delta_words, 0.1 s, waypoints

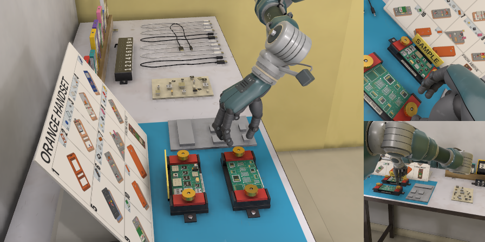R 113 535 770, -1 100 0, -95 -1 -32, 36, tips 15 22 124, 24 72 126, 6 72 125, -10 40 66, -21 38 59. Base. Camera 616, -1 54 84, 100 2 0

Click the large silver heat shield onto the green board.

R up 5 ccw 5t500500500i500500500m500500500r500500499l501500499 B500500500
